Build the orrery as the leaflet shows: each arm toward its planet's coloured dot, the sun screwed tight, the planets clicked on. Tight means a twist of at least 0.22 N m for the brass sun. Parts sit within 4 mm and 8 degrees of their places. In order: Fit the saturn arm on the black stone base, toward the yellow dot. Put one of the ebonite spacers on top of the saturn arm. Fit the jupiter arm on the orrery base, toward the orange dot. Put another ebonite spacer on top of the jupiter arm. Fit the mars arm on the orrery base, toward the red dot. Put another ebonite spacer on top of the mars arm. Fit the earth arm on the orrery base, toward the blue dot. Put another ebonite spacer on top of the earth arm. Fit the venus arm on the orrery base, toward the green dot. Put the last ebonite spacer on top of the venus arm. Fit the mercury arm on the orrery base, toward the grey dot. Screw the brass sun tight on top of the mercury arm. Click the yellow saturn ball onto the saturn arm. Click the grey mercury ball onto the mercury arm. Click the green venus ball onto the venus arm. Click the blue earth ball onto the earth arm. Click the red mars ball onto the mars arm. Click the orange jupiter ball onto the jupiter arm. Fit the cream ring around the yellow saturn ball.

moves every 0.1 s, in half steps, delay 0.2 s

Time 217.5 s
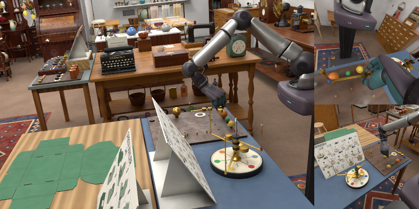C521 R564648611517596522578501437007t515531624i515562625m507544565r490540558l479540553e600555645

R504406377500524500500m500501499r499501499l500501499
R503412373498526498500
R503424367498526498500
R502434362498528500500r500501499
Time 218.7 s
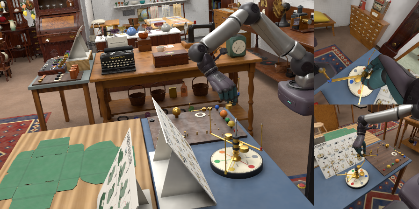C521 R565621544526596512542500409008t515531624i515562625m507545563r490542556l478542551e599547620

R501516454
hold
R502504494498502500500
hold
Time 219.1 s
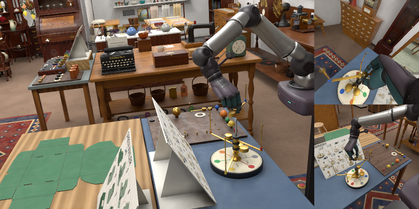C521 R565623535526596511537501407008t515531624i515562625m507545563r490542556l478542551e597549614

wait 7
R502500504
hold
hold
R500510504500504498500
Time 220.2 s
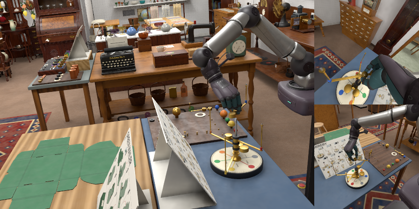C521 R565624535526596510536500407008t515531624i515562625m507545563r490542556l478542551e597549614

R500518504500508496500t500510497r500501500
R500526502
R500526502500506496500
R502524502
R502524502
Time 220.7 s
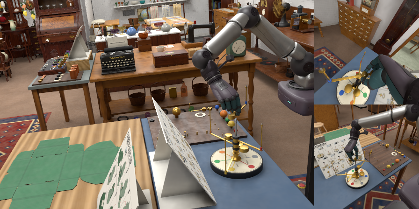C521 R565626535528596510533500406008t515531624i515562625m507545563r490543556l478542551e596550615

R502536502
R502554502
R502578502
R502594502
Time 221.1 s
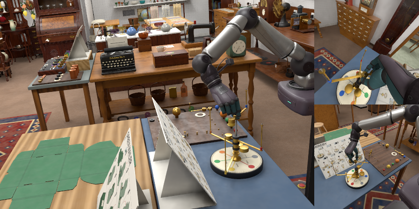C521 R565631535529595509532499405008t515531624i515562625m507545563r490543556l478542551e594552615

R502586502
R502568502
R502540502
hold
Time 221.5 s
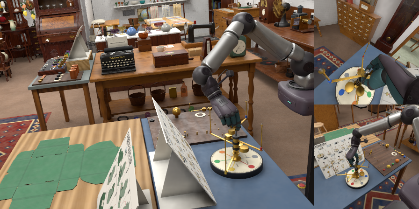C521 R565644535529595509532499405008t515531624i515562625m507545563r490543556l478542551e590558614

hold
hold
hold
hold
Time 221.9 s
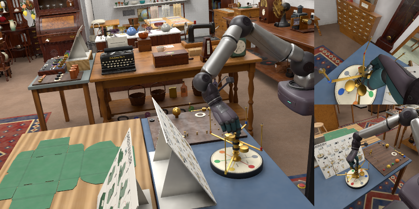C521 R565648535529595509532499405008t515531624i515562625m507545563r490543556l478542551e589559614

R502498502
R502498502500498500500
R502498502500494500500
R502500502
hold
R502502502
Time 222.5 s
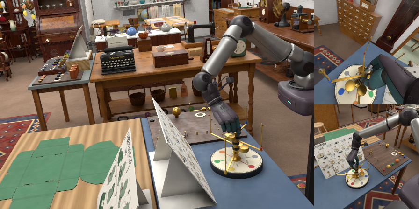C521 R565647535529595510534499406008t515531624i515562625m507545563r490543556l478542551e589559614

hold
hold
R502500502
R500498502500498500500
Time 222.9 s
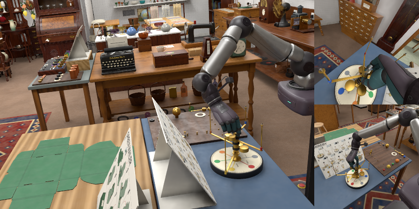C521 R565648535529595510535500406008t515531624i515562625m507545563r490543556l478542551e589560613

R502498502500492500500
R502498502500486500500
R504498500500478500500
R502498500500472500500
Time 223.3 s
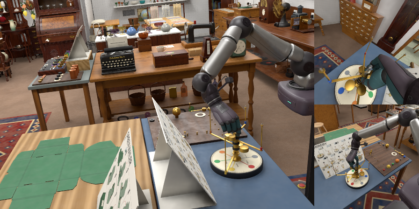C521 R565647535528595511538500407008t515531624i515562625m507545563r490543556l478542551e589560613

R502500500500472500500
R502500502500478500500
R504502502500486500500
R502502502
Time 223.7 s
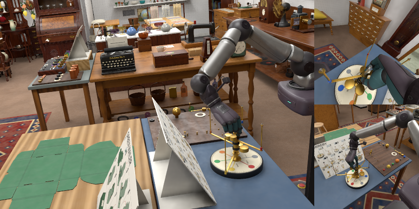C521 R565647535526595515550500414008t515531624i515562625m507545563r490543556l478542551e587563610

hold
hold
hold
R502502502t500508498i501494498
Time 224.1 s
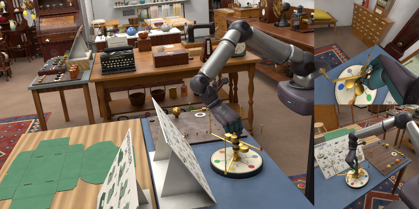C521 R565648535526595516553500415008t515531624i515562625m507545563r490543556l478542551e587564609

Rt500502500i500498500
Rt500499500i500501500
Rt500496500i500503500
Rt500495500i500505500m500500501
Rt500491500i500510500m500499505r500500503l500500503
Ri500508500m499500506r500498506l500499503
Rt501496500m499500506r500499504l501498506
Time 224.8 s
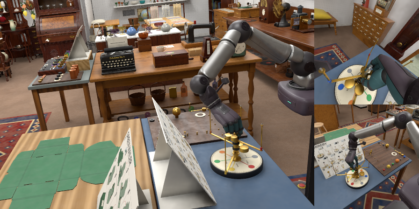C521 R565648535526595516553500415014t515526624i515566625m507545564r490543556l478542551e587564609

Ri500501500m499500506r500498506l500499503
Rm500499505l500500503
R502492502m500500502r500498503l500500502
R502468502m500500502r500500502
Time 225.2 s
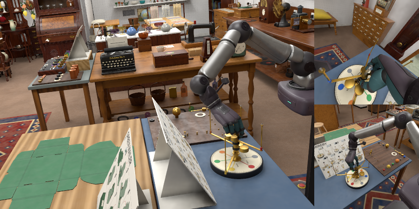C521 R565648535526595516553500415023t515521624i515573625m506544572r490541563l478540556e587564609

R502436502
R500400504r500500501l500500501
R497378510500502500500
R484378535500512500500
